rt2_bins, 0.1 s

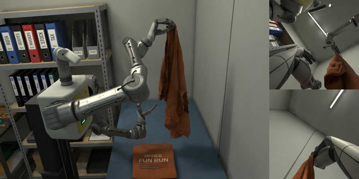R 617 220 910, 98 17 8, -8 -2 100, 0, tips 17 41 135, 25 54 136, 6 53 136, -11 52 132. L 478 246 434, 74 28 61, 67 -19 -72, 66, tips 12 -10 134, 25 -92 136, 6 -93 135, -11 -93 131. Base. Camera 607 -1035 1077, -16 90 -40, 99 15 -7

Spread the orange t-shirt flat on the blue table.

0 128 128 128 128 128 128 255 128 128 128 128 128 128 128 128 128 128 128 128 129 113 129 124 125 125 92 128 128 128 128 128 128 128 128 128 128 128 128 128 128 128
